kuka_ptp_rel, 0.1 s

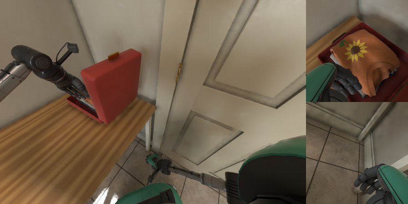R joints 10 25 -56 67 -4 -19 44, 311 -102 431, -12 4 -99, 92 39 -9, 59, tips 15 10 124, 21 84 126, 4 84 125, -13 85 121, -27 86 109. L joints 66 40 -46 97 57 -91 74, 572 141 946, -16 -44 -88, -86 -38 35, 35, tips 15 -22 124, 21 -71 126, 4 -72 126, -12 -72 122, -27 -74 109. Torso joints 227. Base. Head -17 38. Camera 143 -26 1279, 66 -23 -71, -29 -96 4

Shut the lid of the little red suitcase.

R: PTP_REL {A1 0.13, A2 0.05, A3 -0.13, A4 -0.17, A5 0.25, A6 0.19, A7 -0.04}
R: GRIP(59.7)
L: PTP_REL {A1 0.15, A2 -0.27, A3 -0.15, A4 -0.22, A5 -0.14, A6 -0.08, A7 0.04}
L: GRIP(35.2)
SET_base({forward -19.4, left 7.7, turn_left -0.25})
